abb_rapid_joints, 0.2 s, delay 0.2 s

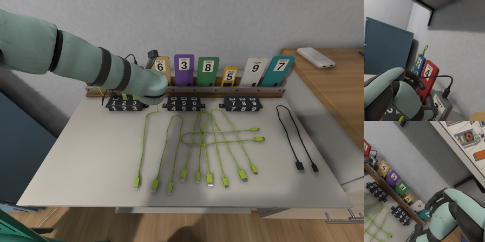R joints 141 77 -71 102 -124 122 -165, 496 -191 396, 0 0 -100, 100 0 0, 22, tips 14 15 91, 14 62 92, 5 37 63. L joints 132 36 -129 91 -155 98 -5, 714 171 130, 90 -1 -43, -2 -100 -2, 10, tips 17 -23 90, 16 -55 91, 5 -37 55. Torso joints 118. Base. Head 0 33. Camera 241 -1 432, 63 0 -77, 0 -100 0
T_ROB_R: MoveAbsJ [141.3,77.2,-70.8,101.8,-124.0,122.4,-165.0], vmax, fine, tool0;
T_ROB_R: g_MoveTo 21.6;
T_ROB_R: Set_thumb [13.6,15.1,90.7];
T_ROB_R: Set_index [13.8,61.9,91.7];
T_ROB_R: Set_middle [5.4,36.8,62.8];
T_ROB_L: MoveAbsJ [131.6,36.1,-128.8,91.2,-155.4,97.5,-4.6], vmax, fine, tool0;
T_ROB_L: g_MoveTo 10.5;
T_ROB_L: Set_thumb [17.1,-22.8,90.4];
T_ROB_L: Set_index [15.6,-55.1,90.9];
T_ROB_L: Set_middle [5.3,-36.7,54.6];
Set_torso [118.4];
Set_base [0.0,0.0,0.0];
Set_head [-0.1,33.0];

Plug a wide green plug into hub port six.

T_ROB_R: MoveAbsJ [141.0,75.3,-72.6,104.8,-126.2,125.8,-157.1], vmax, fine, tool0;
T_ROB_R: g_MoveTo 17.3;
T_ROB_R: Set_thumb [13.6,17.5,90.8];
T_ROB_R: Set_index [13.6,58.4,91.8];
T_ROB_R: Set_middle [5.5,36.1,62.8];
T_ROB_L: MoveAbsJ [142.3,49.2,-126.0,109.4,-139.8,100.6,-21.3], vmax, fine, tool0;
T_ROB_L: g_MoveTo 14.8;
T_ROB_L: Set_thumb [14.6,-20.5,90.4];
T_ROB_L: Set_index [14.8,-59.2,91.3];
T_ROB_L: Set_middle [5.3,-36.9,61.0];
Set_base [0.0,0.2,0.0];
